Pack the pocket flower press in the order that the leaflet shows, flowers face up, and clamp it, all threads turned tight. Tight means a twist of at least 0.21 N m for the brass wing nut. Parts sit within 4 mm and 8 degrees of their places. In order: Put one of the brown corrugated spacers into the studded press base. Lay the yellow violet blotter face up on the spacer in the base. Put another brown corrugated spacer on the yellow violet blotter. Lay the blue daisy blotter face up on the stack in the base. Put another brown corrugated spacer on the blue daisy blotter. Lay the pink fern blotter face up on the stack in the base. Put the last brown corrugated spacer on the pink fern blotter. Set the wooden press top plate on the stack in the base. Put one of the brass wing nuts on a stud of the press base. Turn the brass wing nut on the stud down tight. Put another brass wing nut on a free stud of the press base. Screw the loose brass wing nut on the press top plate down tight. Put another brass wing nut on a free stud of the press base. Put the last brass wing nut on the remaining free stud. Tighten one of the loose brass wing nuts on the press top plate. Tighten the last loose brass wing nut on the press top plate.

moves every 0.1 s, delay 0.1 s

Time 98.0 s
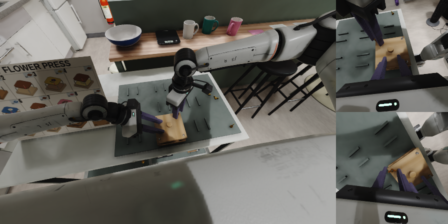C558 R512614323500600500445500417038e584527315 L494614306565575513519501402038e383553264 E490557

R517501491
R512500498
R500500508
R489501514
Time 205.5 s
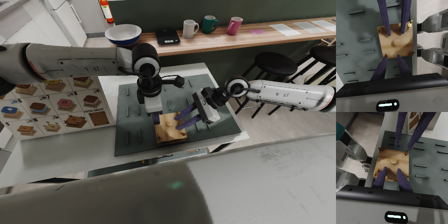C558 R511613310435575488482500598038e621550286 L488605311500600501527501404037e416529292 E490557

L503501485499454500500
L503501485499455500500
L502501485500455500500
L502500485500454501500
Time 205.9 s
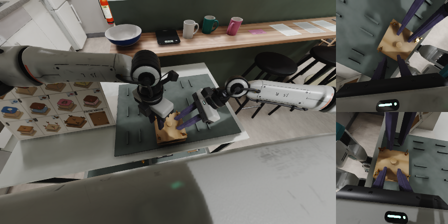C558 R511613310435575488482500598038e621550286 L489605304500600500582500443037e415529292 E490557

L502500485499454501500
L503501485499454500500
L503501485500455500500
L503501486500459500500
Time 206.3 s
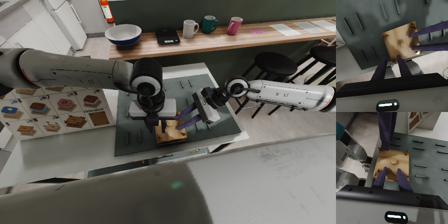C558 R511613310435575488482500598038e621550286 L490605297500600500600500509037e416529292 E490557

L502501489500466500500
L501504493499478500500
L501507497499489500500
L500506500500495500500
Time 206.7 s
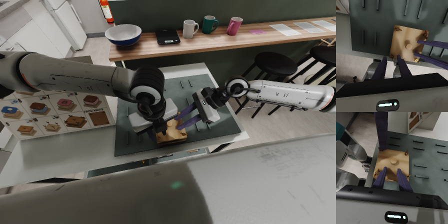C558 R511613310435575488482500598038e621550286 L491606293500600500587500549037e416530292 E490557

hold
hold
L500500501
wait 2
L501504501
L502508501
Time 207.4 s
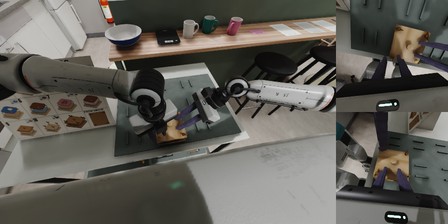C558 R511613310435575488482500598038e621550286 L491607293500600500586500552037e416531292 E490557

L502511501499500500500
L501511501
L500510501
L500508500
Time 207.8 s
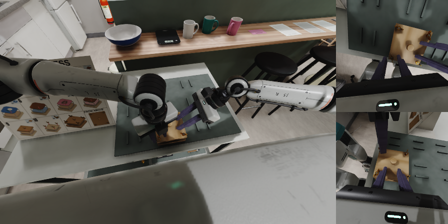C558 R511613310435575488482500598038e621550286 L491611293500600500586500552037e417533293 E490557

L499505494
L498502487
L496500483
L493500483
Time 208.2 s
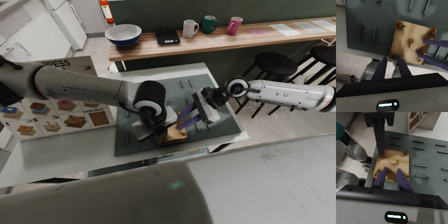C558 R511613310435575488482500598038e621550286 L491613290500600500586500552037e417534292 E490557

L488500489
L483501495e486496494
L481501507
L484501517
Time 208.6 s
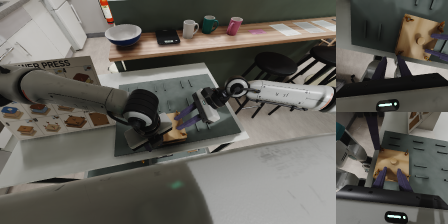C558 R511614310435575488482500598038e621550286 L486614285500600500586500552038e412534291 E490557

L490500523
L498500524500500500500
L507500518
L514500510
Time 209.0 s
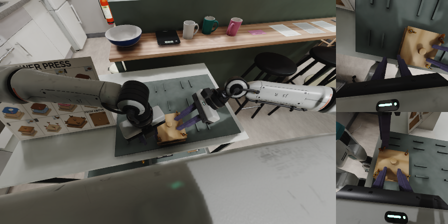C558 R511614310435575488482500598038e621550286 L482614293500600499586500552037e408534289 E490557

L518500499
L519501489
L514501481
L508501477
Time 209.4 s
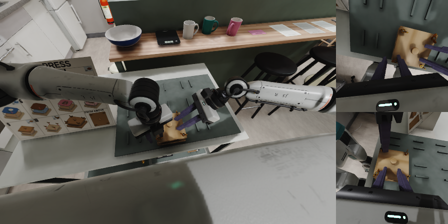C558 R511614310435575488482500598038e621550286 L489614293500600500586500552037e415534292 E490557

L497500481
L489500487
L483501497
L480501508
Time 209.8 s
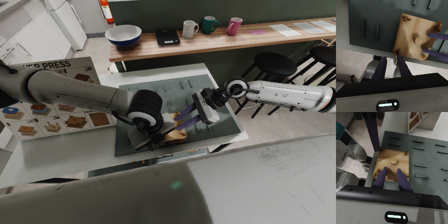C558 R511614310435575488482500598038e621550286 L489614285500600500586500552038e414535292 E490557

L483501518
L488500523e491493496
L498500522e500496500
L508500517e508499504
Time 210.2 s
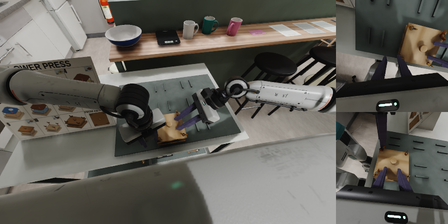C558 R511614310435575488482500598038e621550286 L482614290500600500586500551037e408533289 E490557

L516500509
L519500502
L518501491
L515501481
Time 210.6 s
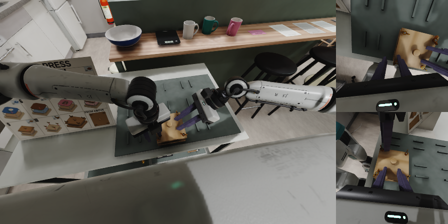C558 R511614310435575488482500598038e621550286 L487614294500600500586501552037e413533291 E490557

L507500477
L497500481
L488501488
L483501494
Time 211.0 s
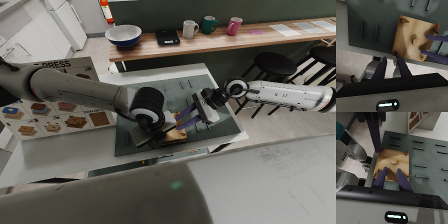C558 R511614310435575488482500598038e621550286 L490614286500600501586500552038e416534292 E490557

L481501506
L483501517
L490501523
L498500524
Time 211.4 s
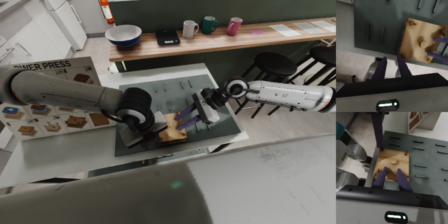C558 R511614310435575488482500598038e621550286 L483614287501600500586500551037e408534289 E490557

L507500518
L514500511
L518500500
L518501489
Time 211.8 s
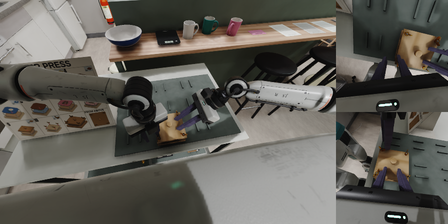C558 R511614310435575488482500598038e621550286 L485614295500600499586500551037e411534290 E490557

L514501480
L508501476
L498500481
L489500488e490495497
